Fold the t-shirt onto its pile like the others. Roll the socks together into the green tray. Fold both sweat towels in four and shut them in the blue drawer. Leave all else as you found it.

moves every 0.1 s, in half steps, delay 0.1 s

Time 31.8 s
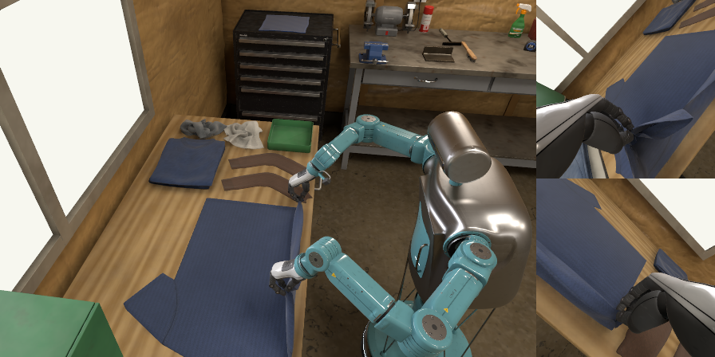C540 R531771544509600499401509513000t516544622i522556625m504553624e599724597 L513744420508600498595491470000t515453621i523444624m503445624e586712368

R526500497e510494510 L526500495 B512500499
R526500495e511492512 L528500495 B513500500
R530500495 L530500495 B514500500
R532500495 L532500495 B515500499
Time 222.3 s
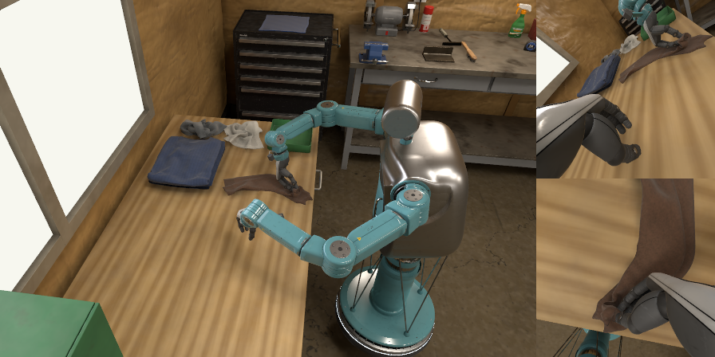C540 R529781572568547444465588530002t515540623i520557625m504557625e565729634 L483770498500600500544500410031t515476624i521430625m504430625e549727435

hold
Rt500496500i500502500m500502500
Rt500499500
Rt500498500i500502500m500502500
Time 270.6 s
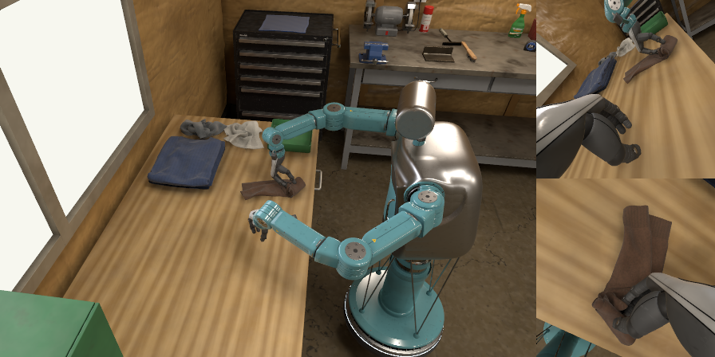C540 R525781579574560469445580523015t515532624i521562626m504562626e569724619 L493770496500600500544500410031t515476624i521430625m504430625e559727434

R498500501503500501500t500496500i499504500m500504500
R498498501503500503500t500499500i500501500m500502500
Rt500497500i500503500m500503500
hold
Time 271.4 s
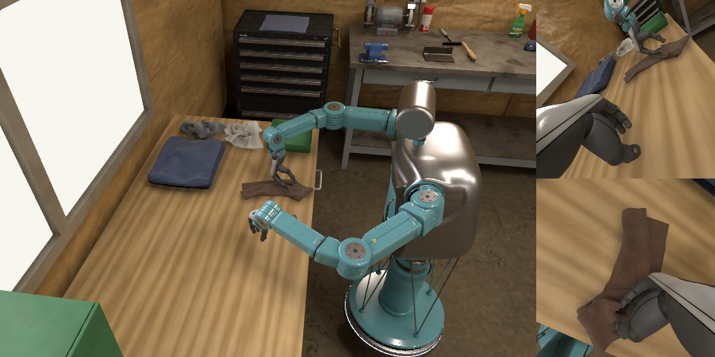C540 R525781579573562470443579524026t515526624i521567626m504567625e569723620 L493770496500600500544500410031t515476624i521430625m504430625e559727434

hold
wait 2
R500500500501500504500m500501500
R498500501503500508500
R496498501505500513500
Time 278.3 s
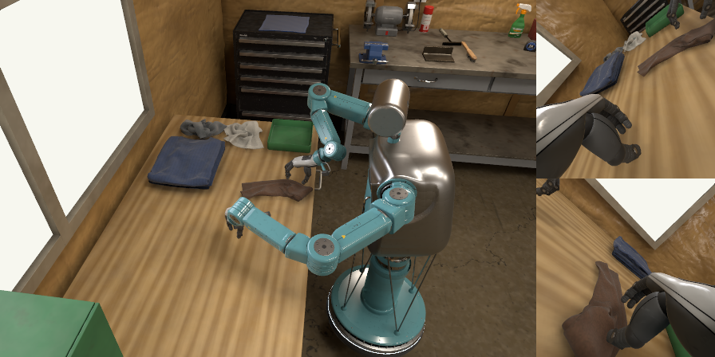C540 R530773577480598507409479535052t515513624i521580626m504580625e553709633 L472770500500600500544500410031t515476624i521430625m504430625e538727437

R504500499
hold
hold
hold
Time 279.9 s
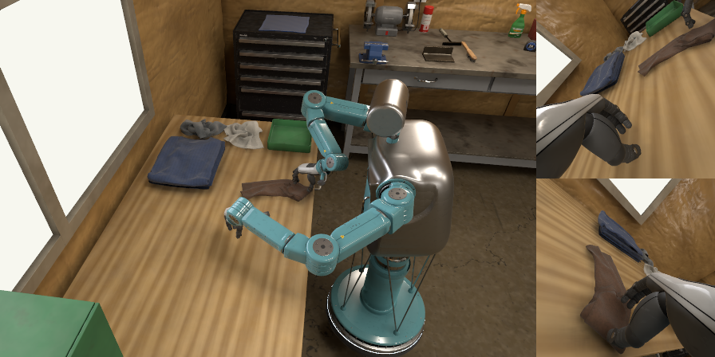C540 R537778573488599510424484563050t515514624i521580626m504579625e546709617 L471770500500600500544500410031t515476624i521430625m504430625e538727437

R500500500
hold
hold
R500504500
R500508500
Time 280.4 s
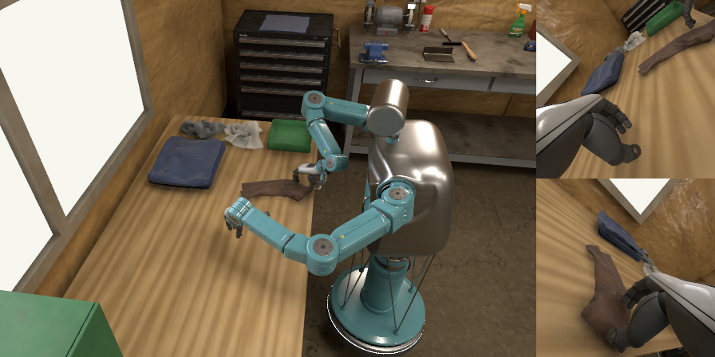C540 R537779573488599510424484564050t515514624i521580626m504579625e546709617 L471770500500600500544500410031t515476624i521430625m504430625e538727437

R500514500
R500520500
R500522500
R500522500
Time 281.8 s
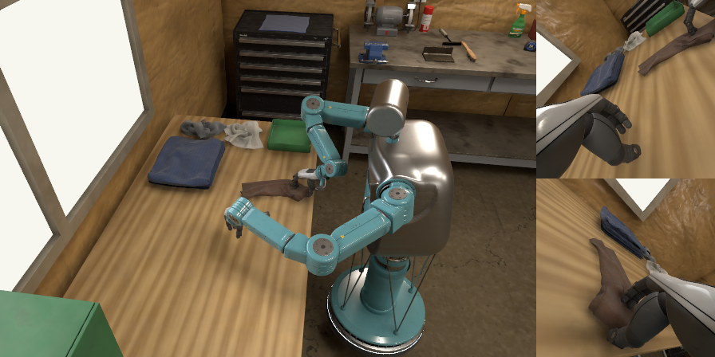C540 R537785573488599510424484564050t515514624i521580626m504579625e545714616 L471770500500600500544500410031t515476624i521430625m504430625e538727437

R498504501
Rt500501500
R501504502
Rt501504500i500497500m500498500
Rt501514498i499490498m500495499
Rt502523496i499484497m500492498
R498504501t501521496i499486497m500492498
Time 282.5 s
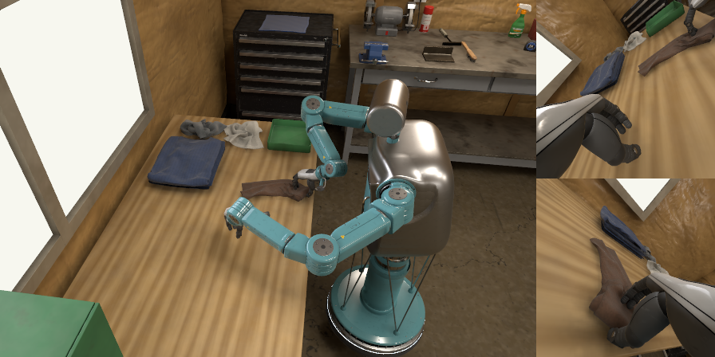C540 R537786573488599510424485564044t515518624i521576626m504577625e545714616 L471770500500600500544500410031t515476624i521430625m504430625e538727437

Rt500509498i500493499m500494499
R500502500t500499501m500496501
R500504500t499495502i501501501
Rt499495502
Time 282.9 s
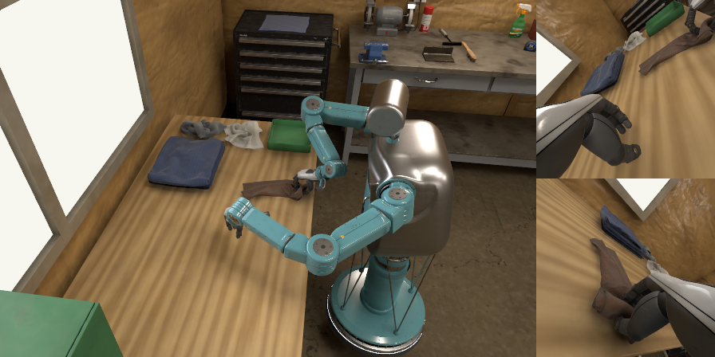C540 R536786573488599510424484564017t516535621i521565623m504569624e545715616 L471770500500600500544500410031t515476624i521430625m504430625e538727437

R500504500t500496501i500501501
Rt500497501m500498500
Rt500497501i500502501m500499500
Rt500494501i500505501m500502501
Rt500490501i500509501m500506501
Rt500489501i500510501m500507501
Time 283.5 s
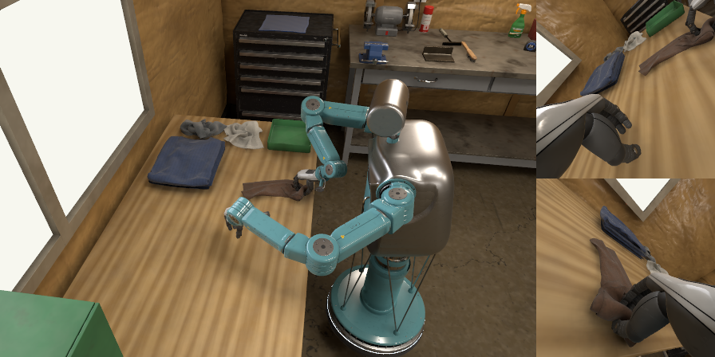C540 R536786573487599510424484564025t515528624i521567625m504569625e545715616 L471770500500600500544500410031t515476624i521430625m504430625e538727437

Rt500489501i500509501m500507501
Rt499489501i501506500m500505500
R502504499t499489501i501504500
Rt499489501m501502500
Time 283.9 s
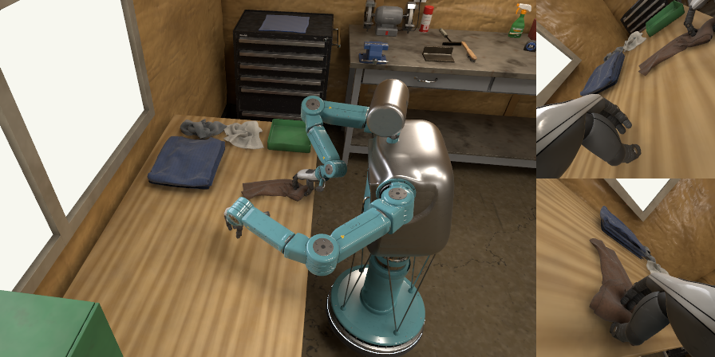C540 R536786573488599510425484564038t515523624i521576625m504576625e545715616 L471770500500600500544500410031t515476624i521430625m504430625e538727437

Rt500491501i500499500m501499500
Rt500503500i500497500
R502504499t501513498i499491499m500495499
Rt502522495i499487498m500493498
Rt503530490i499481495m500489497
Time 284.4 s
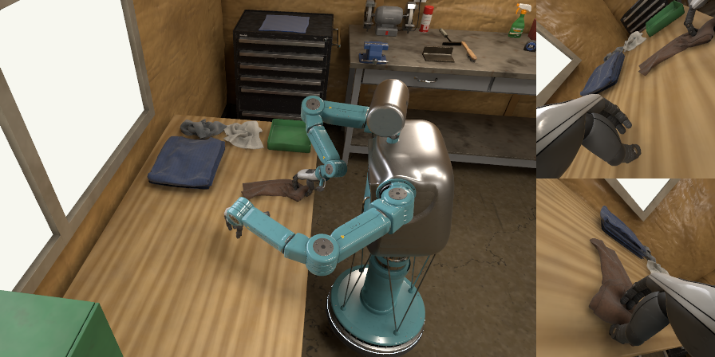C540 R536786573488599510424485564036t515524624i521574625m505575625e545715616 L471770500500600500544500410031t515476624i521430625m504430625e538727437

Rt501519494i500487497
R500502500t500504500i500495499m500496500
R500504500t499497502i500497500m500499501
Rt499495502i500499500
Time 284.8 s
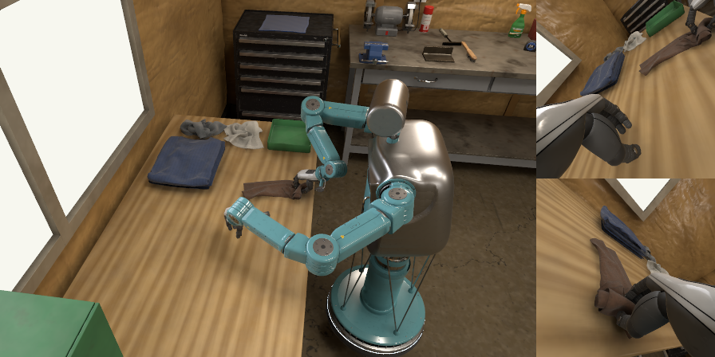C540 R536786573488599510424484564007t517543619i521564624m505566623e545715616 L471770500500600500544500410031t515476624i521430625m504430625e538727437

Rt499495502m500500501
Rt499495502i500501501
R500504500t499495502i500502501
Rt500496501i500502501m500501501
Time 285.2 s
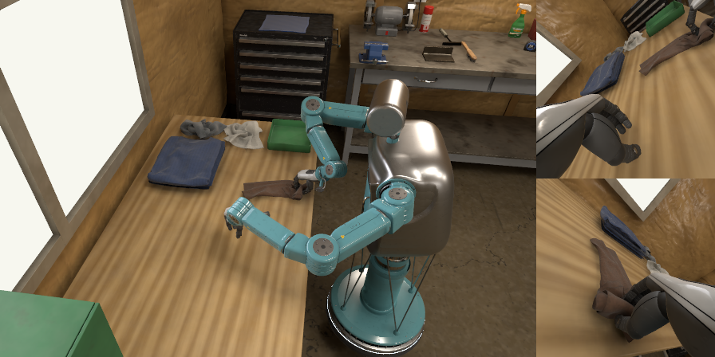C540 R536786573488599510424484564013t516537622i521564624m505566624e545715616 L471770500500600500544500410031t515476624i521430625m504430625e538727437

Rt500494501i500504501m500502501
Rt500491501i500505501m499503501
Rt500491501i500505501m499504501
Rt500491501i501505501
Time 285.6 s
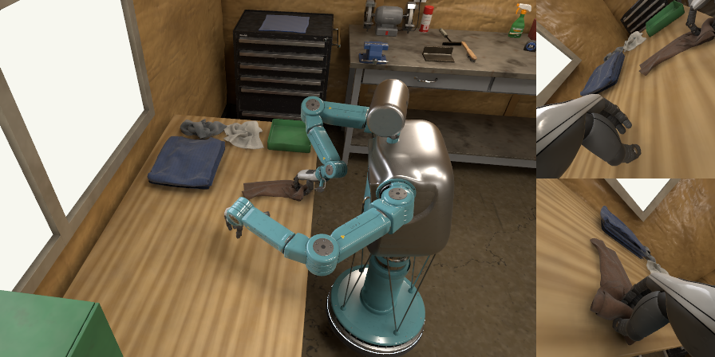C540 R536786573488599510424484564021t515531623i521566625m504567624e545715615 L471770500500600500544500410031t515476624i521430625m504430625e538727437

R501504502t500491501i501504501m500503501
Rt500493501i501502501m500500501
hold
Rt500498501i500499500m500501500
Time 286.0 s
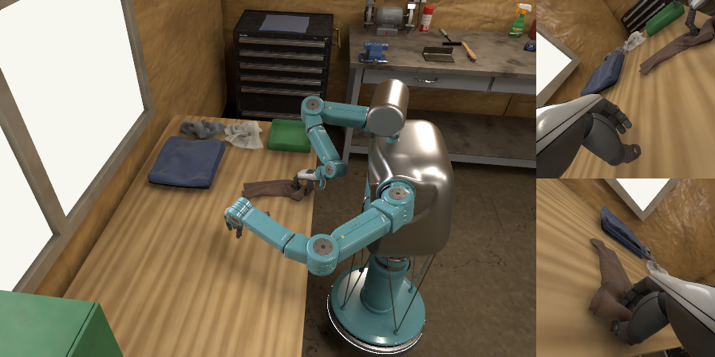C540 R536786573488599510424484564028t516526624i521569626m504569625e545715616 L471770500500600500544500410031t515476624i521430625m504430625e538727437

R500504500t500510498i499492498m500497499
Rt502522494i499485496m500493498
Rt502528490i499481494m500490497
Rt503526489i499482493m500490497
Rt502517493i500486495
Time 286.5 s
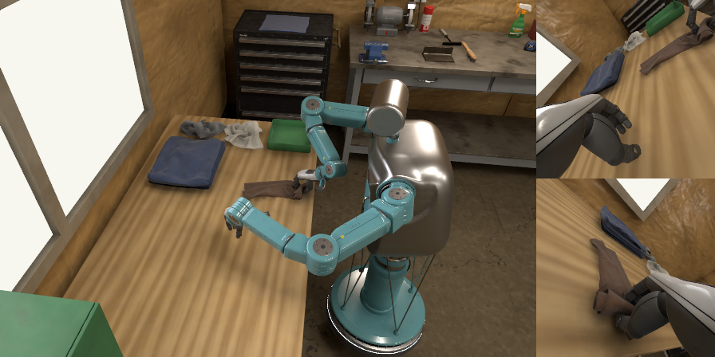C540 R536786573488599510424484564006t516541620i521561624m504563623e545715616 L471770500500600500544500410031t515476624i521430625m504430625e538727437

R500504500t501512495i500488496m501495499
Rt501507498i500491498m501497500
R500504500t500503500i500493499m500498501
Rt500500501i500495499m500499500
Ri500496499m500499500
Rt499498501i500499500m500500501
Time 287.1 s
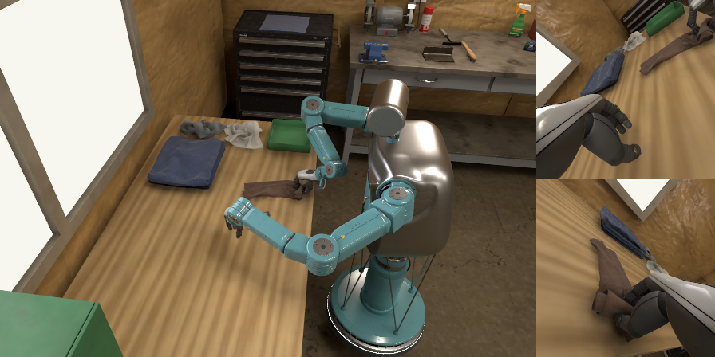C540 R536786573487599510425484564007t516539622i521560625m504561624e545715616 L471770500500600500544500410031t515476624i521430625m504430625e538727437

Rt499494502i500501501
Rt499493502i500502501
Rt499498501m500501501
R500504500t501510497i500495498m500498499
Rt502519493i500490496m500495498
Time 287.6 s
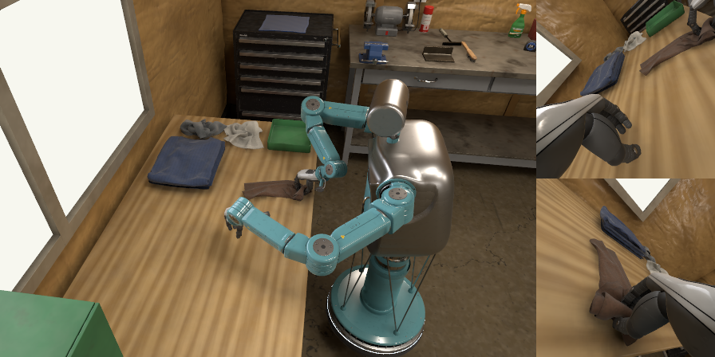C540 R536786573487599510425484564014t515532625i521560625m504561625e545715616 L471770500500600500544500410031t515476624i521430625m504430625e538727437

Rt502521493i500488496m500494498
Rt503526488i499483493m500491497
Rt504531483i498479490m501489495
Rt504532482i498477489m501489495
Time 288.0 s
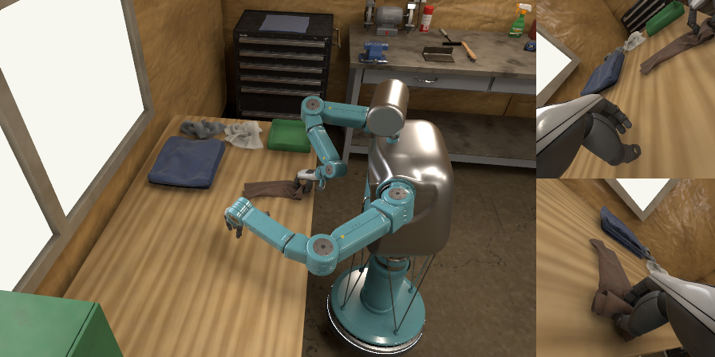C540 R536786573487599510425484564005t516539623i521559624m504560624e545715616 L471770500500600500544500410031t515476624i521430625m504430625e538727437

Ri496478490
Rt504532482i492481491m500488495
Ri496479490
Rt506532482i498478489
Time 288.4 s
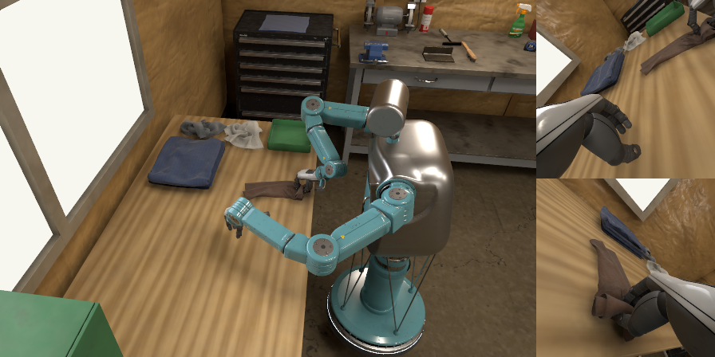C540 R536786573487599510424484564003t514540622i522557624m505560624e545715616 L471770500500600500544500410031t515476624i521430625m504430625e538727437

hold
hold
hold
R500496500499500496500m500487495
R499492503496498495500
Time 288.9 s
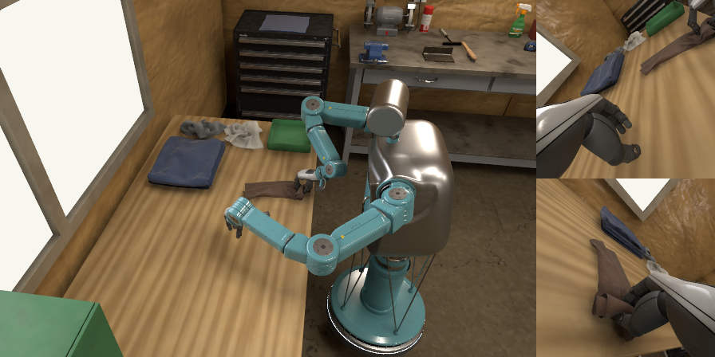C540 R536786573487599510424484564003t514540622i522557624m505560624e545715616 L471770500500600500544500410031t515476624i521430625m504430625e538727437

R497484503492496490500
R493474504489496487500t506533482i498477489e514464535
R489472506486496484500e519460544
R489474506485494480500
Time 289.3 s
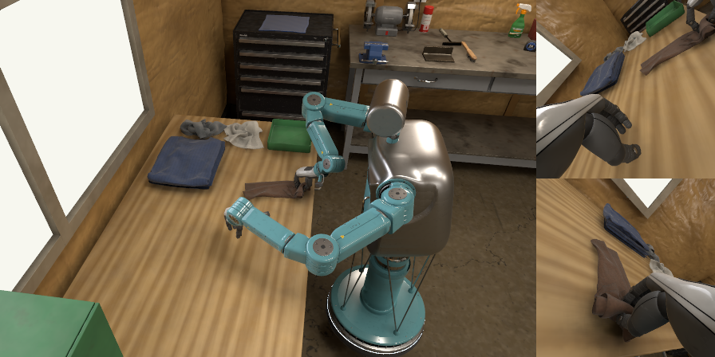C540 R536783573494600505422492563003t514540622i522557624m504559625e547711621 L471770500500600500544500410031t515476624i521430625m504430625e538727437

R488480508484494478500
R486484509484494478500
R484488510482494479500
R484490510482492479500
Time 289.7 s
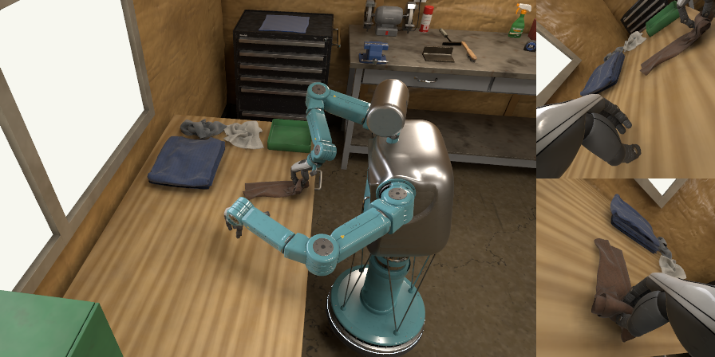C540 R534779574509599494420510559003t514540623i521557624m504559624e552707632 L471770500500600500544500410031t515476624i521430625m504430625e538727437

R484492510484492478500
R484494510486494477500
R482496510486494477500
R482498510484492478500
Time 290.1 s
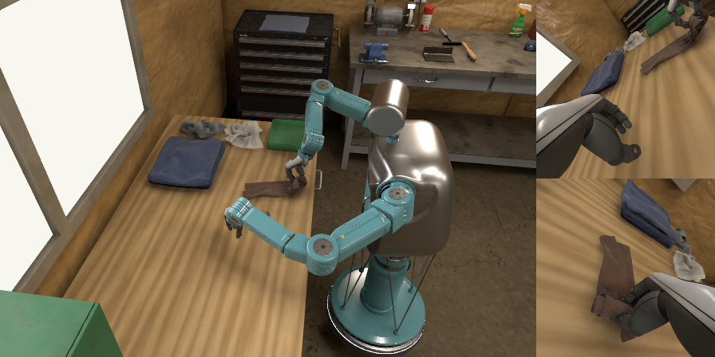C540 R531777576525595484421530553003t514539623i521557624m504558624e557708640 L471770500500600500544500410031t515476624i521430625m504430625e538727437

R482500510484492478500
R480500509486492477500
R480502509486492477500t506535481
R482504508486492477500
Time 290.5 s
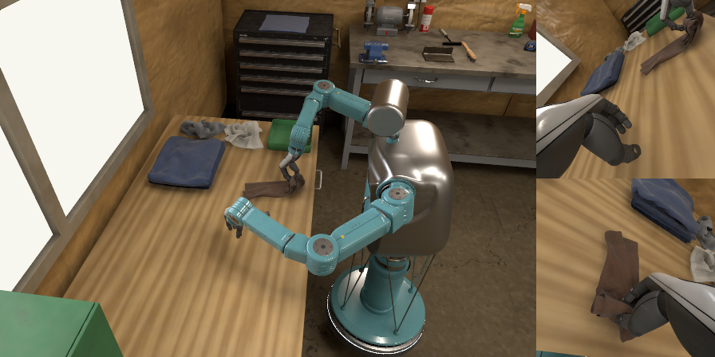C540 R528776578542588476424548544003t514539623i521556624m504558624e559711644 L471770500500600500544500410031t515476624i521430625m504430625e538727437

R482506510486492477500m500488495e497512497
R480508509488490477500
R480510509490490476500
R480514509490490476500i498477489
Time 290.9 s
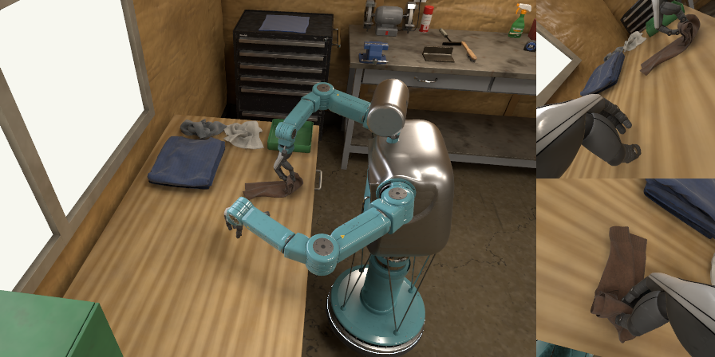C540 R525777579557577471431564534003t514539623i521556624m503557624e558714643 L471770500500600500544500410031t515476624i521430625m504430625e538727437

R480514509490488478500
R480516509490488478500
R481516507491490480500
R483516506492490482500t506536480
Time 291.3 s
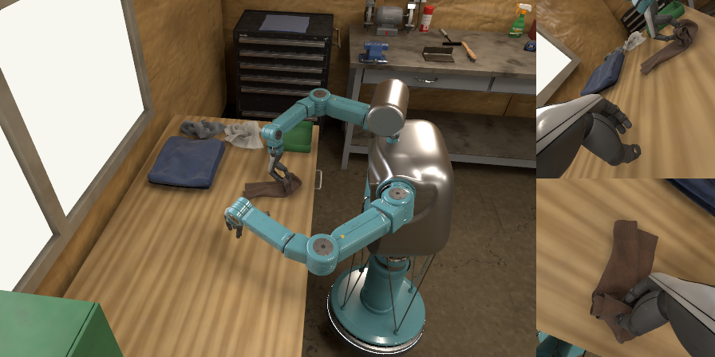C540 R521779581572563471441577524003t514539623i522556624m503556624e555719639 L471770500500600500544500410031t515476624i521430625m504430625e538727437

R487512505495492487500
R492506503497496492500
R496502501
hold
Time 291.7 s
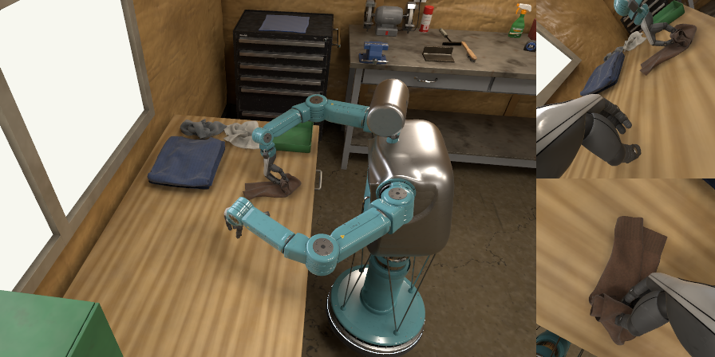C540 R519781582579554473449584518003t514539623i522555624m503556624e552722633 L471770500500600500544500410031t515476624i521430625m504430625e538727437

hold
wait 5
R500500500499500498500
hold
hold
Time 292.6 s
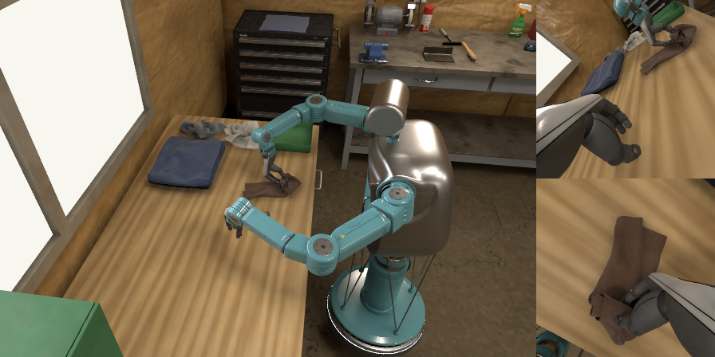C540 R518781582579554472449584518003t514539623i522555624m503556624e552723633 L471770500500600500544500410031t515476624i521430625m504430625e538727437

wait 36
R500502500t506536481
R500502500502498499500t505528487i498483493m501492497
R500502500t502510496i499495498m501499499
R500502500501498502500t501495501i499505501m501505501
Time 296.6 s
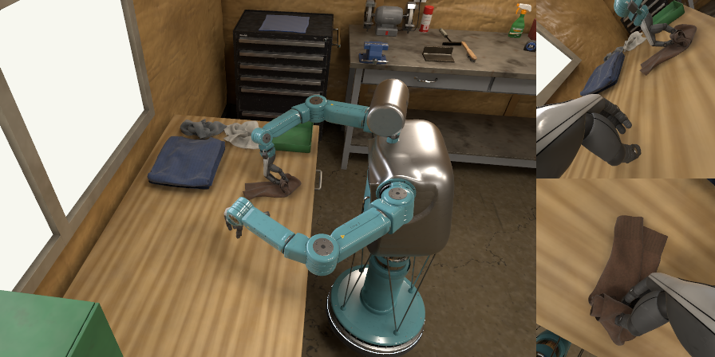C540 R518782582580554473449584518003t514538624i522556624m503556624e552723633 L471770500500600500544500410031t515476624i521430625m504430625e538727437

R498502501501498502500t501496501i500504501m501503501
R498502501501496502500t501491501i500508501m501507501
R497502499501496504500t501495500i500504500m500503501
Rt501493500i500505500m500505500
